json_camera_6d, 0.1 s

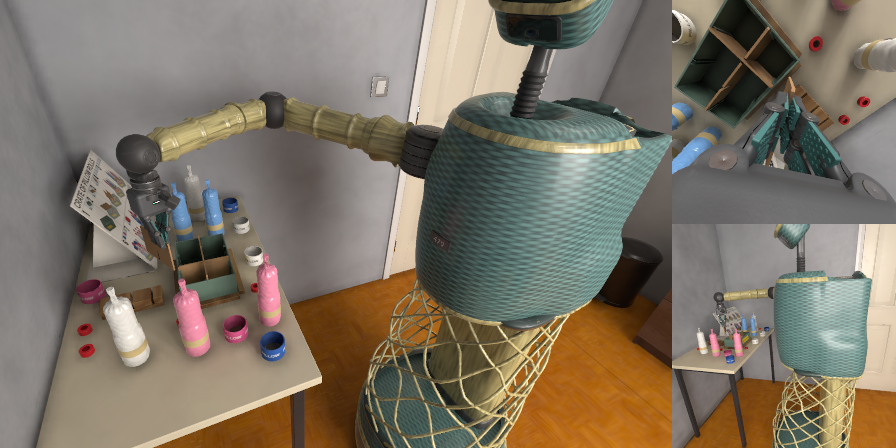R -456 38 901, -5 85 53, -60 39 -69, 3. Base. Camera 737, 5 -84 -54
{"arm": {"position": [-0.456, 0.038, 0.901], "rotation": [0.795, 0.355, -0.491, -0.604, 0.394, -0.693], "gripper": 0.003}, "base": [0.000, 0.000, 0.000]}

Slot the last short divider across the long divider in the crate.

{"arm": {"position": [-0.446, 0.027, 0.915], "rotation": [0.881, 0.286, -0.377, -0.471, 0.445, -0.762], "gripper": 0.000}, "base": [0.000, 0.000, 0.000]}
